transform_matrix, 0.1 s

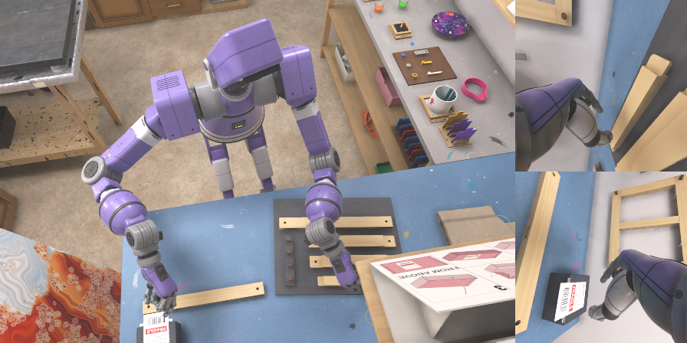R 557 -402 168, 46 -54 -70, 77 64 0, 32, tips 15 14 124, 15 79 125, 6 43 74, -10 40 66. L 654 205 74, 23 68 -69, -95 32 0, 23, tips 15 -20 124, 15 -73 125, 6 -43 74, -10 -40 67. Base. Camera 823 -140 1230, -48 12 -87, 31 95 -4
right matrix: -0.455 0.765 0.455 0.557 0.538 0.644 -0.544 -0.402 -0.709 -0.003 -0.705 0.168; gripper: 0.032; thumb: 0.015 0.014 0.124; index: 0.015 0.079 0.125; middle: 0.006 0.043 0.074; ring: -0.010 0.040 0.066
left matrix: -0.221 -0.948 0.230 0.654 -0.657 0.319 0.683 0.205 -0.720 0.000 -0.693 0.074; gripper: 0.023; thumb: 0.015 -0.020 0.124; index: 0.015 -0.073 0.125; middle: 0.006 -0.043 0.074; ring: -0.010 -0.040 0.067
base: 0.000 0.000 0.000

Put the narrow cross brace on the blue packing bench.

right matrix: -0.454 0.766 0.455 0.558 0.539 0.643 -0.545 -0.401 -0.709 -0.003 -0.705 0.168; thumb: 0.015 0.015 0.124; ring: -0.010 0.041 0.065
left matrix: -0.223 -0.947 0.230 0.654 -0.659 0.320 0.681 0.205 -0.719 0.000 -0.695 0.067; index: 0.015 -0.074 0.125; middle: 0.006 -0.044 0.074
